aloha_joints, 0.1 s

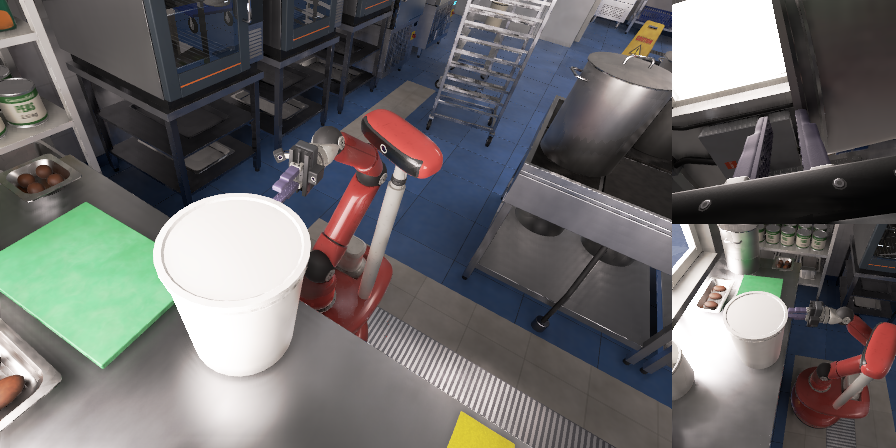R joints 9 -41 2 96 24 37 -108, 330 32 320, 99 12 -1, -1 -1 -100, 24. Torso joints 182. Camera 796 394 829, -64 -31 -70, -53 84 12
[0.152, -0.707, 0.032, 1.670, 0.416, 0.653, -1.893, 0.22, 0.182]

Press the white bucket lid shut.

[0.150, -0.706, 0.031, 1.672, 0.416, 0.651, -1.894, 0.22, 0.182]
